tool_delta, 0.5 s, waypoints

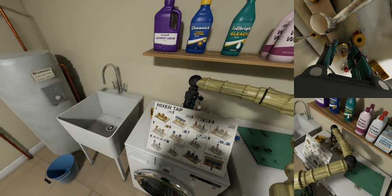R 334 530 649, 0 100 0, -92 0 -40, 40. Base. Camera 1477, 0 56 83, 100 0 0

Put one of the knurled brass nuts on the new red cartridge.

R507509449499501519505 B501500500
